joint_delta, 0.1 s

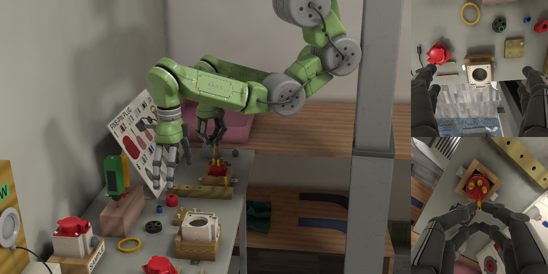R joints -24 -14 34 90 125 141 105, 400 -55 918, 0 0 -100, 72 70 0, 4, tips 18 -10 147, 18 10 147, -18 5 146, -18 -7 146. L joints 31 -36 81 66 57 -144 117, 376 374 1007, 0 0 -100, 0 -100 0, 126, tips 18 74 147, 18 -74 147, -18 -74 147, -18 74 147. Torso joints 826. Base. Camera -68 1493 1582, 28 -89 -37, -96 -28 -4

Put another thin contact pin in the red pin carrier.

R500509477500522470522496t500507497i500490496m500491496r500508496 B500500500
